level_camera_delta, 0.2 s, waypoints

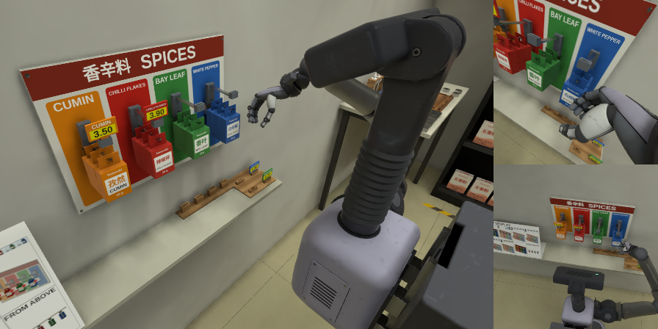R 47 370 727, -30 87 -38, -74 4 67, 28, tips 13 19 105, 18 59 105, 4 59 105, -10 60 102. Base. Camera 1522, 3 58 81, 100 -4 0

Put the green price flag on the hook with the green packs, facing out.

R521560543501501500500t500500500i500500500m500500500r500501500 B500500500
